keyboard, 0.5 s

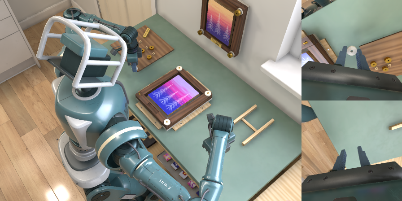R 171 1139 567, 0 100 1, 86 0 51, 33. L -164 1182 1068, 0 100 0, -4 0 100, 28. Base. Camera 1261, -6 81 59, 100 7 0

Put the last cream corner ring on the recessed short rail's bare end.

L> d22 f1 s116 e25 x8
